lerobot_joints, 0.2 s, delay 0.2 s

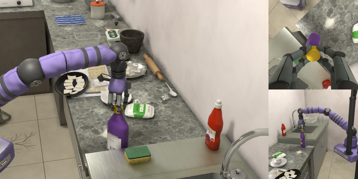R joints -25 51 46 52 146 -87 141, 508 430 243, 1 2 -100, -15 99 1, 12, tips 22 -11 144, 18 17 145, -18 15 144, -18 -14 145. Torso joints 529. Camera 1232 -785 1126, -41 77 -49, 87 49 3
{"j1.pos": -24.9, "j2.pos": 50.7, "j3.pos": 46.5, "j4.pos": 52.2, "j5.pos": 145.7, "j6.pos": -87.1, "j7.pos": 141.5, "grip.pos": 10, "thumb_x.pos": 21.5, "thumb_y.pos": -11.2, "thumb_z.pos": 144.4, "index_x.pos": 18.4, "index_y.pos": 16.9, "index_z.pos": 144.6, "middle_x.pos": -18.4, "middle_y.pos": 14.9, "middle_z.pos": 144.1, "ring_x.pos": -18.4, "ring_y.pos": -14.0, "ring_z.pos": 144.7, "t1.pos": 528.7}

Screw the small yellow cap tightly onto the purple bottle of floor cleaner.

{"j1.pos": -25.6, "j2.pos": 51.5, "j3.pos": 45.8, "j4.pos": 51.5, "j5.pos": 145.7, "j6.pos": -87.8, "j7.pos": 142.1, "grip.pos": 0, "thumb_x.pos": 18.7, "thumb_y.pos": 15.8, "thumb_z.pos": 127.9, "index_x.pos": 18.4, "index_y.pos": -23.8, "index_z.pos": 119.0, "middle_x.pos": -18.4, "middle_y.pos": -23.5, "middle_z.pos": 119.5, "ring_x.pos": -18.4, "ring_y.pos": 27.2, "ring_z.pos": 117.7, "t1.pos": 527.5}
